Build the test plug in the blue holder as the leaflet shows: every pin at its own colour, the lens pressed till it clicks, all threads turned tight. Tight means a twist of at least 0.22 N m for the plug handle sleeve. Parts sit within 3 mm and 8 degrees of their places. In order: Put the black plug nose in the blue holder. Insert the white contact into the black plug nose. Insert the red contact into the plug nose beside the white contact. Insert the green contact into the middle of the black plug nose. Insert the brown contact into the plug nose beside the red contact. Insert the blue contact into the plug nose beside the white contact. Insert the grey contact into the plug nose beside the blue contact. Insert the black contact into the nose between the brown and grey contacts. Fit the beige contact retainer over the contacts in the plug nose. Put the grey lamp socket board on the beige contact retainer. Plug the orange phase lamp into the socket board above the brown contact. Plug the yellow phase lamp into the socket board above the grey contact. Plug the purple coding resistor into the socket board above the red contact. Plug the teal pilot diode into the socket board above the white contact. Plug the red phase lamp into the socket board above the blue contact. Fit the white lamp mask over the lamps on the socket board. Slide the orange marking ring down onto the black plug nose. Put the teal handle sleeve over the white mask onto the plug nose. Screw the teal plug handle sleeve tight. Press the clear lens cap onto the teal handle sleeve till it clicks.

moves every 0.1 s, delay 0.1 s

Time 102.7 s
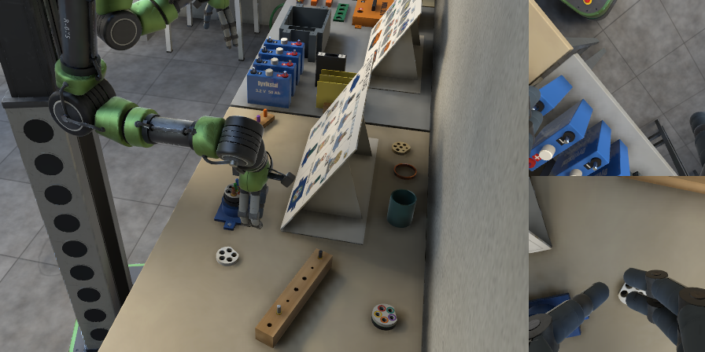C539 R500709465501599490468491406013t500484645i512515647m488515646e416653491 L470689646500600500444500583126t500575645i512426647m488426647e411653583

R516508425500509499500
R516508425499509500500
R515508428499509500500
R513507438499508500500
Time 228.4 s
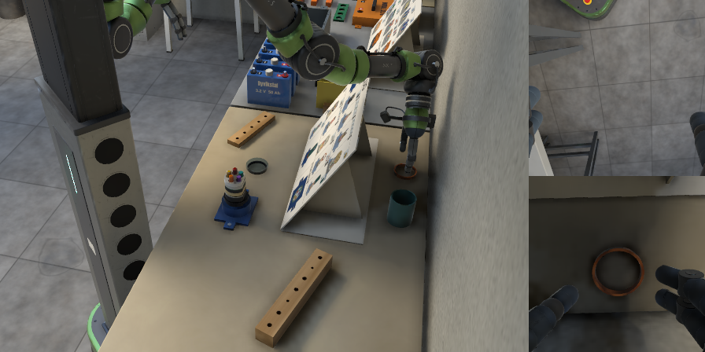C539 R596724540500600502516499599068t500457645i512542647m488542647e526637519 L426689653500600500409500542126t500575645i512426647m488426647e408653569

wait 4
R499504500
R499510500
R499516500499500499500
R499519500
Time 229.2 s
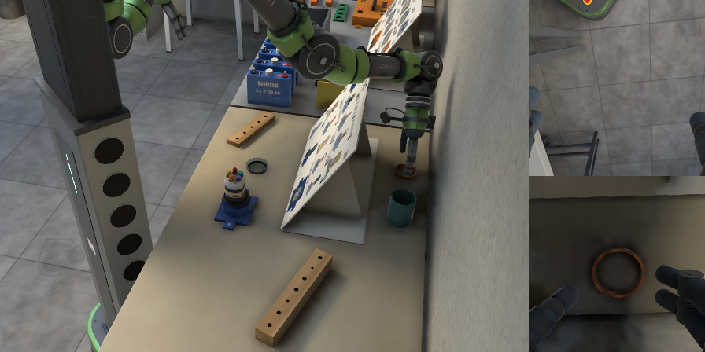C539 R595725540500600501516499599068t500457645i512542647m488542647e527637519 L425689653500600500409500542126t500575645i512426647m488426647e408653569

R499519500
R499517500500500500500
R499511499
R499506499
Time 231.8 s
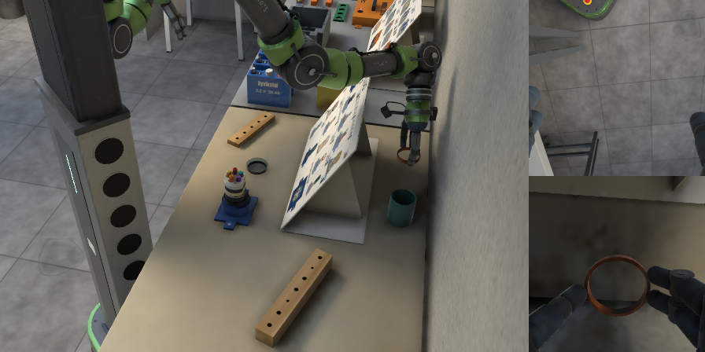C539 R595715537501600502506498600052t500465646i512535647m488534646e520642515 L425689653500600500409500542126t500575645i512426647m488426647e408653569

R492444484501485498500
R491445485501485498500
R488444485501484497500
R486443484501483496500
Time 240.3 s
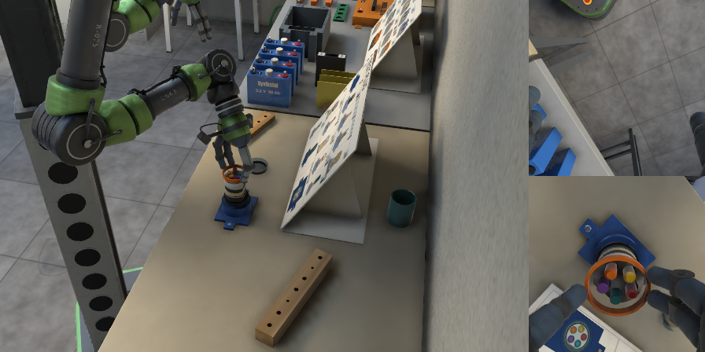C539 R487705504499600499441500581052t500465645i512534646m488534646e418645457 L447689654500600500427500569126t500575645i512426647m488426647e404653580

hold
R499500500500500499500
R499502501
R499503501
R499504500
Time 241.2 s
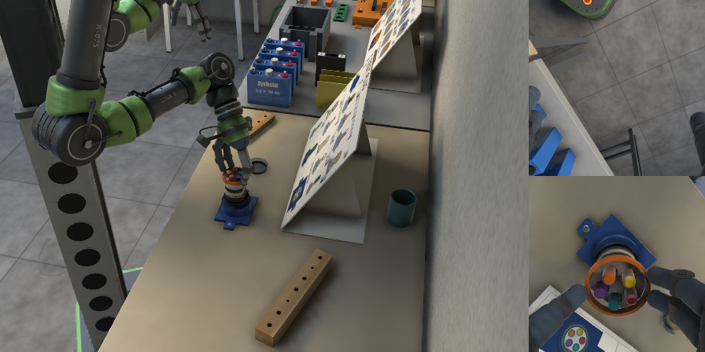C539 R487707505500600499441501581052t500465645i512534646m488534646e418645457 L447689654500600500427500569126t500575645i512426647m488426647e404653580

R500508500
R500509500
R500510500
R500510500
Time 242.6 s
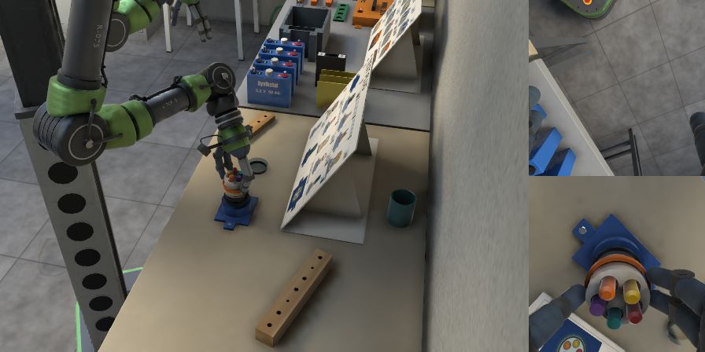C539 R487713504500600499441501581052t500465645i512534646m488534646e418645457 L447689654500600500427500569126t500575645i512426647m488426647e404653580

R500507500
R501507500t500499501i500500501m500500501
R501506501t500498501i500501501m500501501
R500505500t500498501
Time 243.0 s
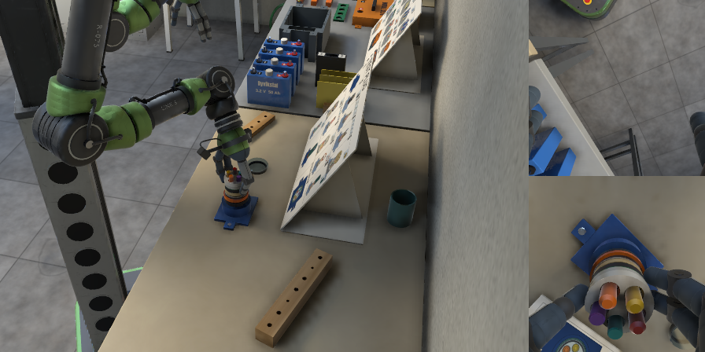C539 R487715504501600499441501581047t500468645i512532646m488532646e418645457 L447689654500600500427500569126t500575645i512426647m488426647e404653580

R500503500
hold
hold
Rt500501500
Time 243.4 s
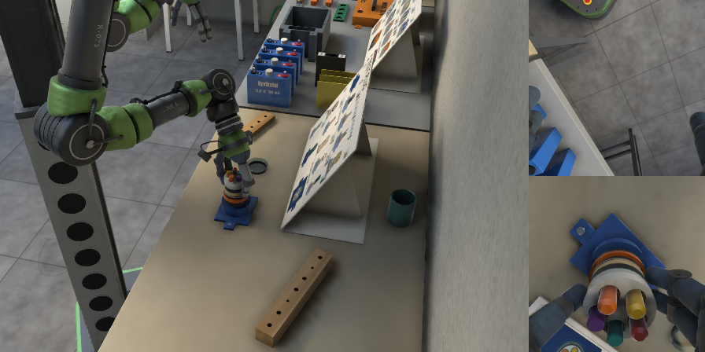C539 R487717504501600499441501581050t500466646i512533647m488533647e418645457 L447689654500600500427500569126t500575645i512426647m488426647e404653580

hold
hold
hold
Rt500497500i500503500m500503500
Rt500491500i500508500m500508500
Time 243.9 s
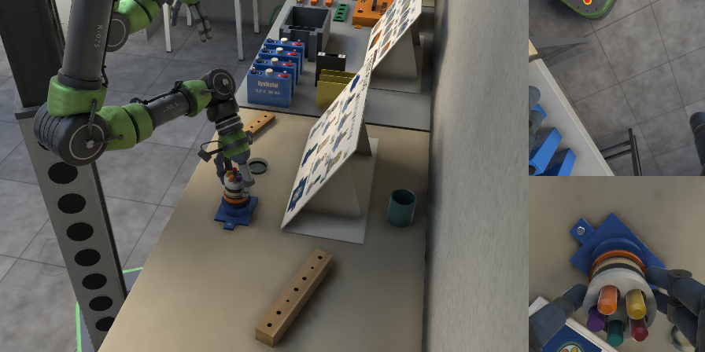C539 R487717504501600499441501581049t500467646i512533647m488533647e419645457 L447689654500600500427500569126t500575645i512426647m488426647e404653580

hold
hold
hold
hold
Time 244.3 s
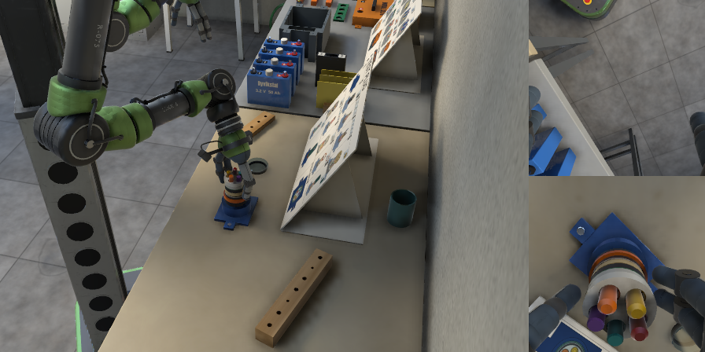C539 R487717504501600499441501581065t500458646i512540647m488540647e419645457 L447689654500600500427500569126t500575645i512426647m488426647e404653580

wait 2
Rt500498500i500503500m500503500
hold
Rm500502500
hold
R499495500
R499486500
R499476500
R499469499
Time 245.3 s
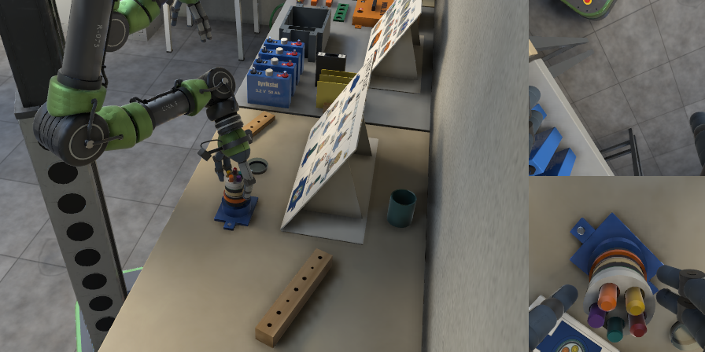C539 R487715504501600499441501581069t500456646i512543647m488543647e418645457 L447689654500600500427500569126t500575645i512426647m488426647e404653580

R501465499
R503464499
R511461497500501500500
R525457495500502499500
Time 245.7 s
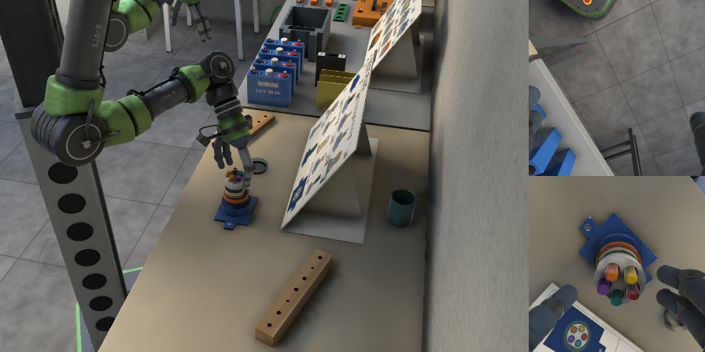C539 R487705504501600499441501581069t500456646i512543647m488543647e417645457 L447689654500600500427500569126t500575645i512426647m488426647e404653580

R539453492500503498500
R550451491500504497500
R556450489499505497500
R560451488499505497500
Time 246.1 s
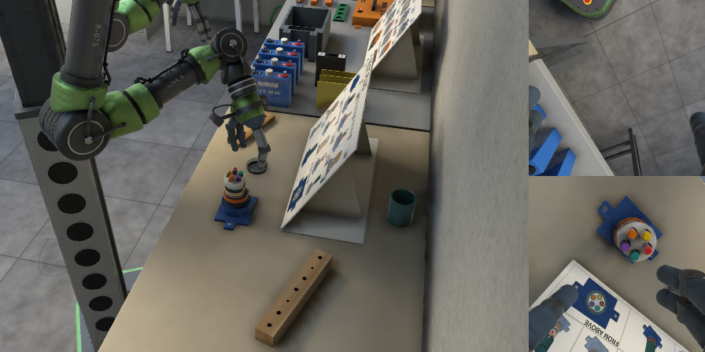C539 R498690502502600500444501583069t500456646i512543647m488543647e419648466 L447689654500600500427500569126t500575645i512426647m488426647e404653580

R562452487499505497500
R562454487500505497500
R564456487500506497500
R565459487501507497500
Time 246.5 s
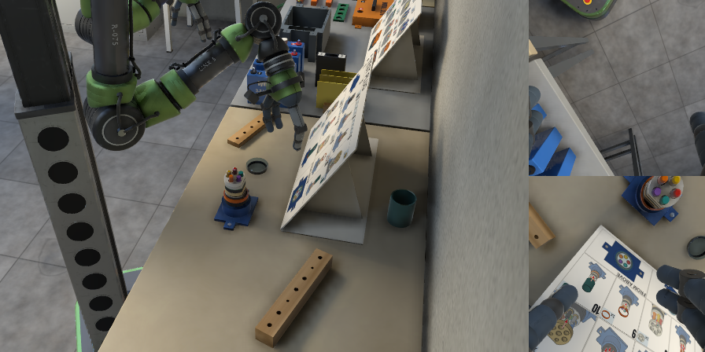C539 R518675499505600499449503586070t500456646i512543647m488543647e434654481 L447689654500600500427500569126t500575645i512426647m488426647e404653580

R567462487501507498500
R570467488501508499500
R572475488502509499500
R574486489502511500500
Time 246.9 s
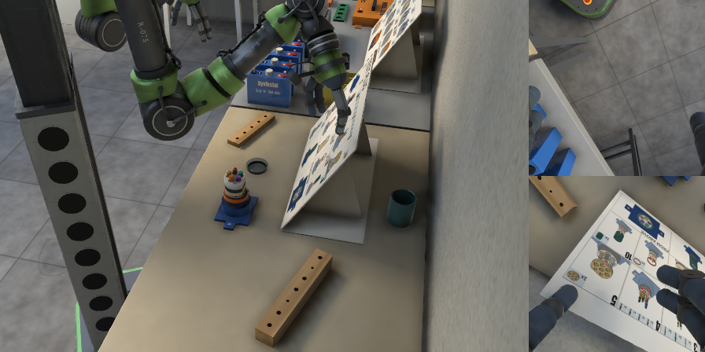C539 R540662495507600500455503589070t500456646i512543647m488543647e458654490 L447689654500600500427500569126t500575645i512426647m488426647e404653580

R573501491503513502500
R569518494502516503500
R561536497502517504500
R551551500501517504500
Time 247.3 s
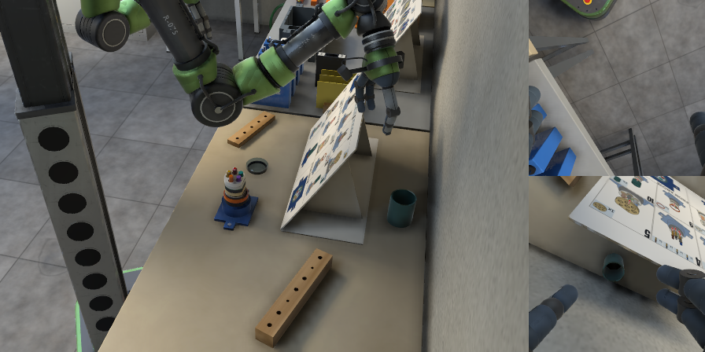C539 R564661492504600502468499595070t500456646i512543647m488543647e481648494 L447689654500600500427500569126t500575645i512426647m488426647e403653580

R540560502500517504500
R529563504500515503500
R520563506499514501500
R514562507499512500500
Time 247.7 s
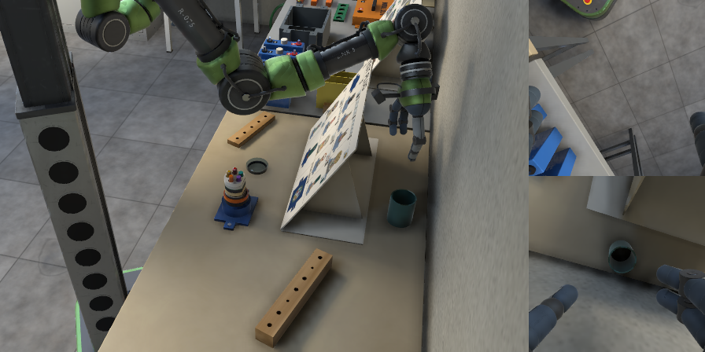C539 R579678492499600502487497599070t500456646i512543647m488543647e494642495 L447689654500600500427500569126t500575645i512426647m488426647e403653580

R510560507499511500500
R506555507499511499500
R504549506499510499500
R502540505499508499500
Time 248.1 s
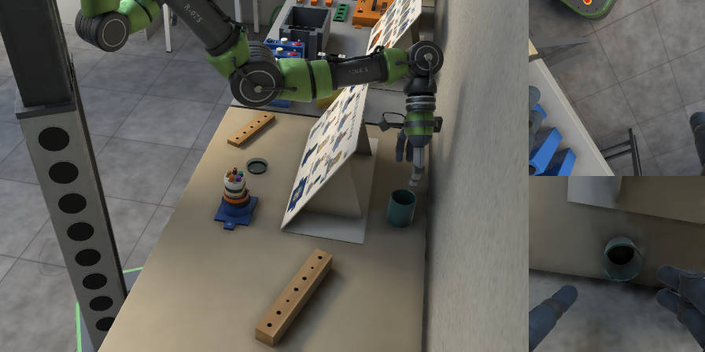C539 R583698494499600501500499600070t500456646i512543647m488543647e499638496 L447689654500600500427500569126t500575645i512426647m488426647e403653580

R500529503499505499500
R499516502499503499500
hold
hold
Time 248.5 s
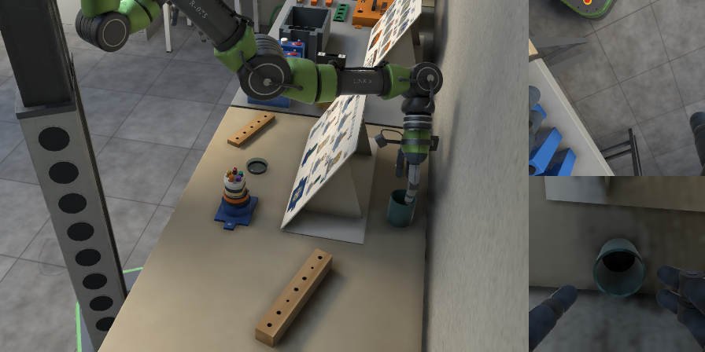C539 R584709495499600500507500600070t500456646i512543647m488543647e502635497 L447689654500600500427500569126t500575645i512426647m488426647e403653580

hold
hold
hold
R499509500
R499518500
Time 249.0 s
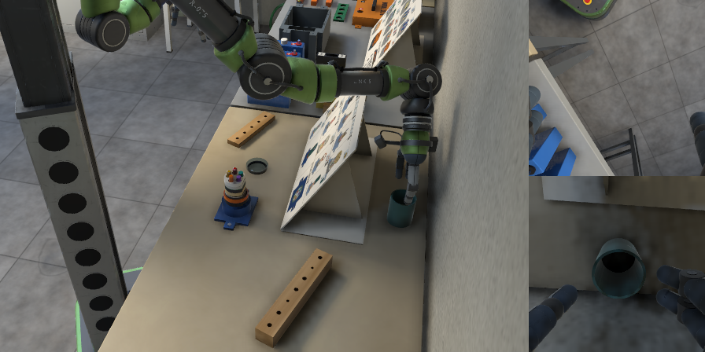C539 R584710496500600500508500600070t500456646i512543647m488543647e502635498 L447689654500600500427500569126t500575645i512426647m488426647e403653580

R498524500
R498524500
R498521500
R499517500
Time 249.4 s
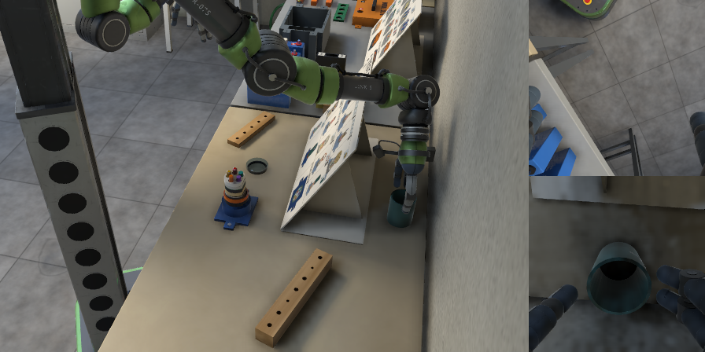C539 R584717496500600500508500600070t500456646i512543647m488543647e505633498 L447689654500600500427500569126t500575645i512426647m488426647e403653580

hold
R499505500
hold
hold
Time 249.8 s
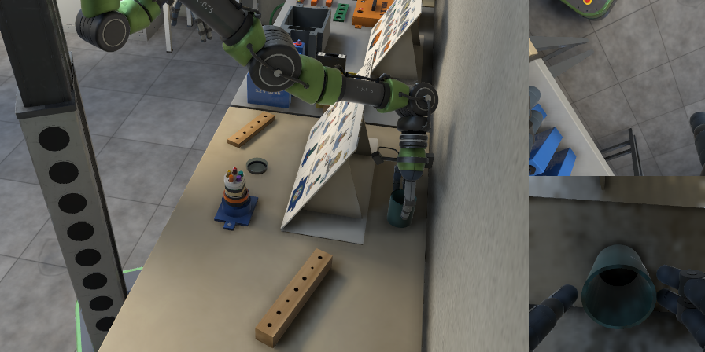C539 R584721496500600500508500600070t500456646i512543647m488543647e507631499 L447689654500600500427500569126t500575645i512426647m488426647e403653580

hold
Rt500504500i500496500m500496500
Rt500511500i500488500m500488500
Rt500511500
Rt500511500i500489500m500489500
Rt500503499i500498499m500498499
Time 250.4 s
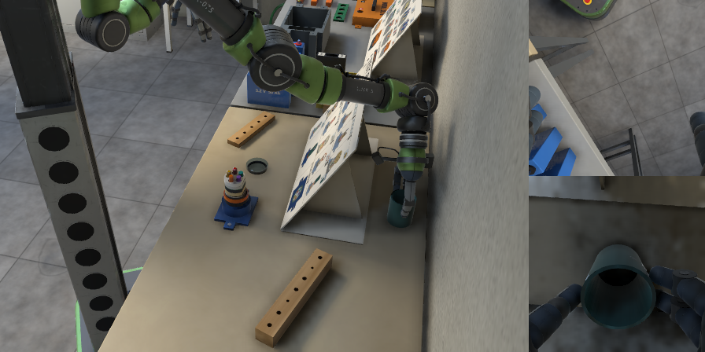C539 R584721496500600500508500600054t500464646i512535647m488535647e507631499 L447689654500600500427500569126t500575645i512426647m488426647e403653580

Rt500508498i500495499m500495499
Rt500513496i500491498m500492498
Rm500491498
R498497499t500514497i500488498m500488498
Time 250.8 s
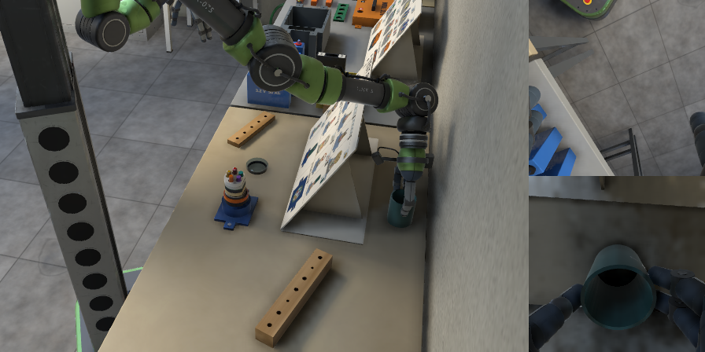C539 R584721496500600500508500600052t500466645i512535647m488534647e507631499 L447689654500600500427500569126t500575645i512426647m488426647e403653580

R499488499t500513498
R499477499500499500500
R499464498500497500500
R497455497500495500500
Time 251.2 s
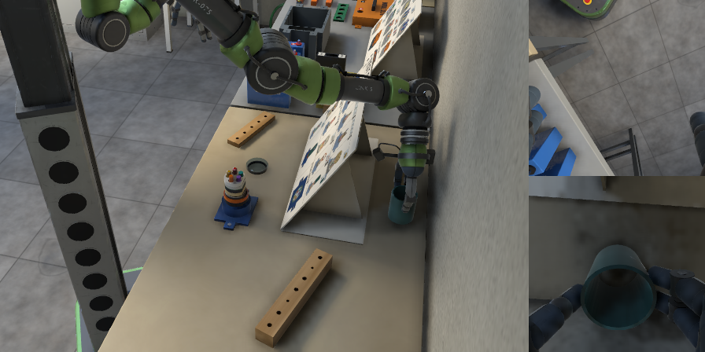C539 R584717496500600500507500600051t500466645i512535647m488534647e506633498 L447689654500600500427500569126t500575645i512426647m488426647e403653580

R496447496500492500500
R495443495500491500500
R493440494500490499500
R492439494500489499500
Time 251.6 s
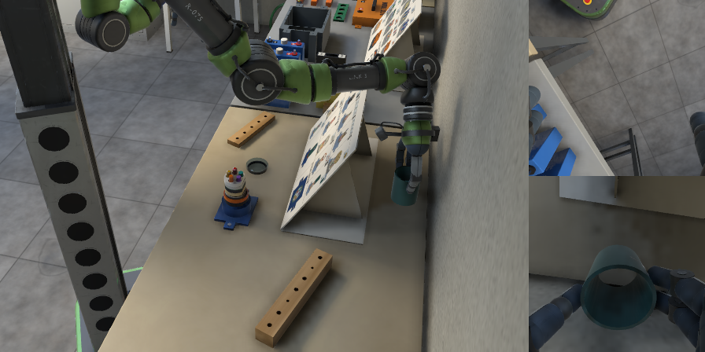C539 R584700494500600500499500600051t500466645i512534647m488534647e499638497 L447689654500600500427500569126t500575645i512426647m488426647e403653580

R489438494499489498500
R486438495499488498500
R481434495498487497500
R476430496498485496500
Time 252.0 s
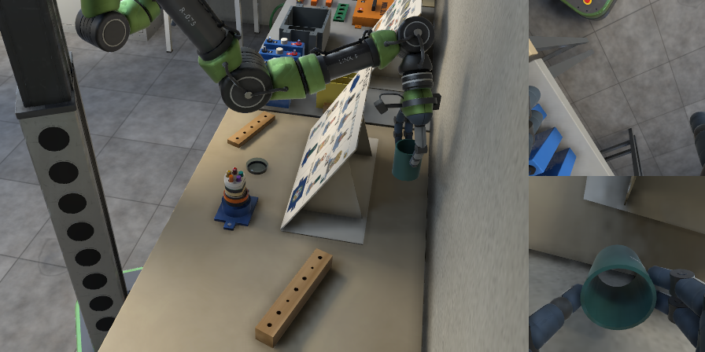C539 R580680493503600499486501599051t500466645i512534647m488534647e494641495 L447689654500600500427500569126t500575645i512426647m488426647e403653580

R469428496497484496500
R461431497497483495500
R451438499497482495500
R441450501497482496500
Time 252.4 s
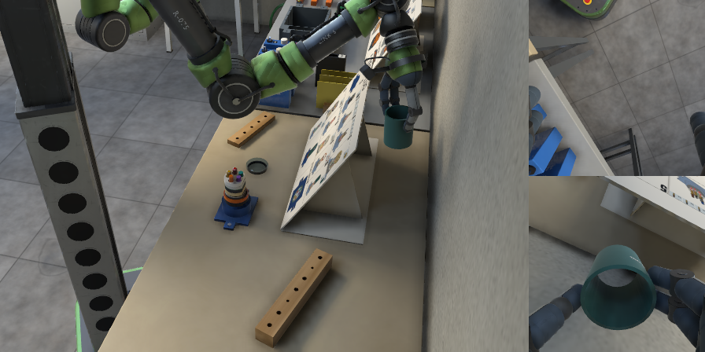C539 R571658492508600497468505595051t500466645i512534647m488534647e488645495 L447689654500600500427500569126t500575645i512426647m488426647e403653580

R432468503497483497500
R426487506497484499500
R424507508498487501500
R425521509499489502500
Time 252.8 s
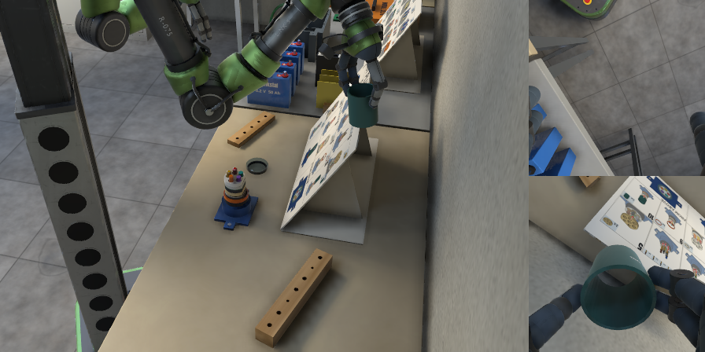C539 R550648493513599496451510587051t500466645i512534647m488534647e474650494 L447689654500600500427500569126t500575645i512426647m488426647e403653580

R428532510500491503500
R430538510501493504500
R432542511501494505500
R433544511501495505500
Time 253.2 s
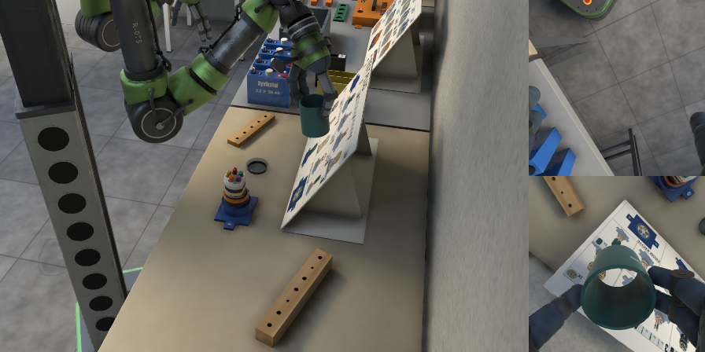C539 R527658497510599497443508581051t500466645i512534647m488534647e449655488 L447689654500600500427500569126t500575645i512426647m488426647e404653580

R435545511501495505500
R435546510501495505500
R436546510502496505500
R438545510502496505500
